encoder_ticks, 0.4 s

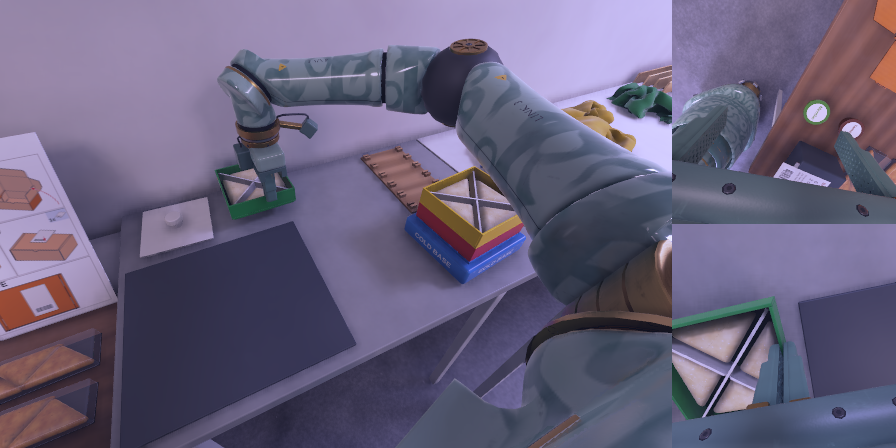R joints 108 37 -100 77 -115 98 113, 616 -245 73, 3 1 -100, -97 23 -2, 2. L joints 120 108 -87 138 152 -135 -8, 286 429 155, -1 -1 -100, 100 0 -1, 110. Torso joints 219. Base. Head -40 46. Camera 182 -52 454, 54 -45 -71, -64 -77 0
3278,2469,906,2924,735,3167,3331,2,3416,3280,1055,3617,3774,507,1952,110,219,0,0,2048,1594,2566

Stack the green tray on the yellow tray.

3331,2541,874,2954,752,3180,3267,0,3416,3281,1057,3617,3776,505,1953,110,219,0,0,2048,1596,2566
